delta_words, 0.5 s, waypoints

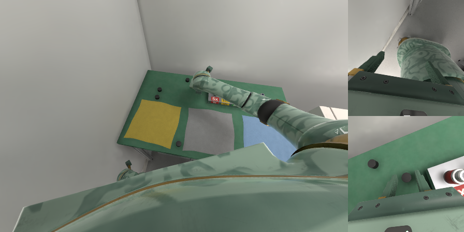R 162 554 499, 18 82 55, 95 0 -32, 46. L -204 792 -2, -1 100 0, 97 1 24, 110. Base. Camera 1351, 0 88 48, 100 0 0

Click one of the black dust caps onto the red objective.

R down 16 near 1 tipaway 0
